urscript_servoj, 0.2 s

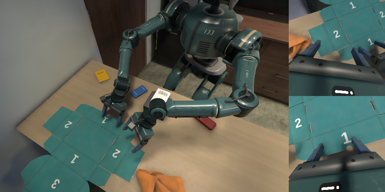R joints 81 10 -94 57 -119 50 43, 689 -25 19, 59 16 -79, 26 -96 0, 90. L joints 88 30 -91 71 -108 56 31, 684 154 98, 57 -16 -81, -27 -96 0, 100. Torso joints 309. Base. Camera 780 376 734, -37 -46 -81, -77 64 -1
servoj([1.4131, 0.1761, -1.6436, 0.9951, -2.0815, 0.8796, 0.7557]) # right
rq_move(47) # right
servoj([1.5436, 0.5294, -1.5904, 1.2429, -1.8920, 0.9693, 0.5459]) # left
rq_move(23) # left
set_torso([0.309])
set_base([0.000, 0.000, 0.0000])

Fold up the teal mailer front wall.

servoj([1.4038, 0.2857, -1.6773, 1.2479, -2.1615, 0.9573, 0.9442]) # right
rq_move(46) # right
servoj([1.5446, 0.5251, -1.5895, 1.2349, -1.8880, 0.9713, 0.5407]) # left
set_torso([0.308])
set_base([0.000, 0.000, -0.0001])
